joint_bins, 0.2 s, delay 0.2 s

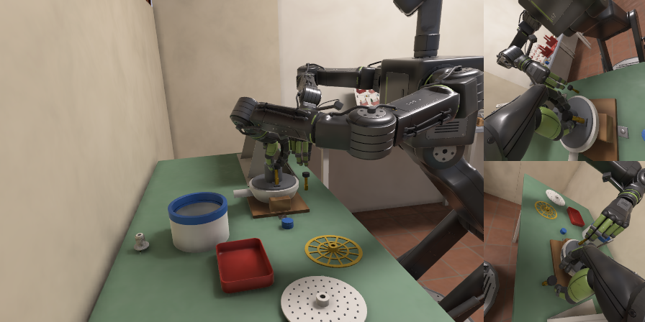R joints 95 39 -102 125 70 -47 31, 377 -15 109, 0 0 -100, 45 90 0, 32, tips 15 23 124, 24 70 125, 6 71 125, -10 40 66, -22 39 60. L joints 80 35 -74 73 126 -91 -99, 484 118 144, 5 -25 -97, 70 70 -15, 23, tips 15 -28 124, 24 -65 125, 6 -67 125, -10 -40 66, -22 -39 60. Torso joints 397. Base. Camera 535 1030 457, 5 -95 -31, -100 -3 -7

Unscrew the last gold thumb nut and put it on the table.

128 128 128 128 128 128 128 85 128 128 128 128 128 128 128 128 128 128 128 128 128 128 128 134 124 119 123 130 123 113 44 128 123 127 127 128 128 128 131 128 128 128 128 128 128 127 128 128 128 128
